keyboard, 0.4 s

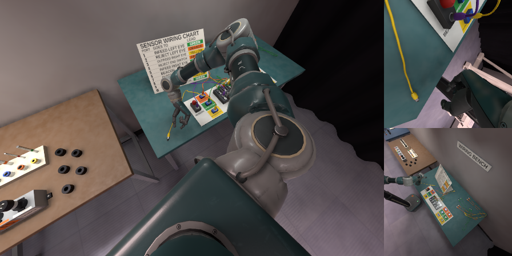R -75 626 316, -33 59 -74, 89 45 -3, 12, tips 14 28 124, 15 66 125, 7 43 74, -10 40 66, -21 39 60. Base. Head -44 64. Camera 720, 0 90 44, 100 0 0

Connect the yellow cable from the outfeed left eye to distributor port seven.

> a49 f18 s9 e2 l19
